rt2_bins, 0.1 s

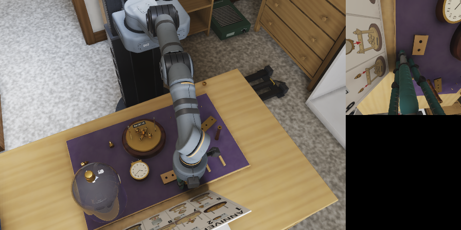R 715 -104 24, -1 -1 -100, -72 -69 1, 31. Base. Camera 1005 -293 975, -49 23 -84, 41 91 0

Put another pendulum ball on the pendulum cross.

0 128 128 128 128 128 128 192 128 128 128
